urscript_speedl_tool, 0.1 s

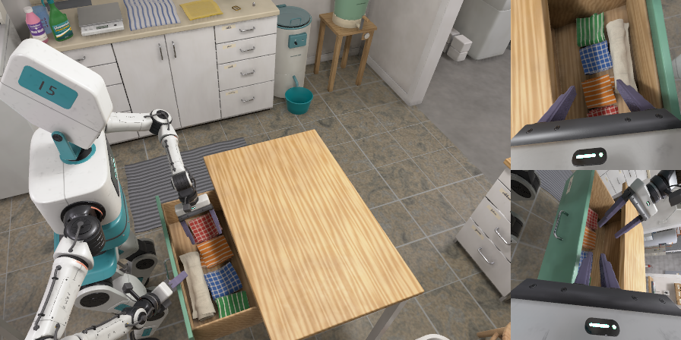R -252 1264 621, 37 54 76, 64 -74 22, 19. L -186 1310 821, 28 91 -30, -93 18 -33, 100. Base. Camera 2077, 0 75 66, 100 -1 0

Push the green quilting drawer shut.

speedl(in_tool([0.043, -0.034, -0.021, -0.17, 0.09, -0.09]), a=5) # right
rq_move(218) # right
speedl(in_tool([-0.022, -0.002, -0.060, 0.00, -0.07, 0.01]), a=5) # left
rq_move(56) # left
set_base([0.000, 0.000, 0.00])
